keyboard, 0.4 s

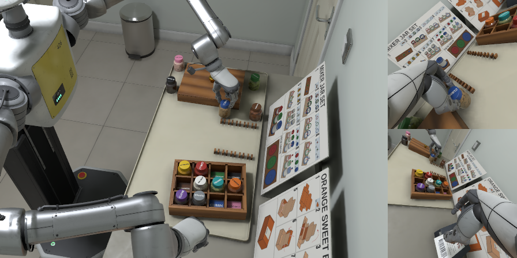R -16 905 392, -1 100 0, 70 1 72, 32, tips 13 17 134, 16 84 135, 7 47 80, -11 44 72. L 124 1026 1014, 5 100 -3, -81 6 58, 18, tips 14 -24 134, 17 -69 136, 7 -48 75, -11 -44 67. Base. Camera 1099, 0 76 65, 100 0 0

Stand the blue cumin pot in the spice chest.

R> r1 w1 x1 L> a9 r43 s72 x15 middle 0 0 -4 ring 0 -1 -4
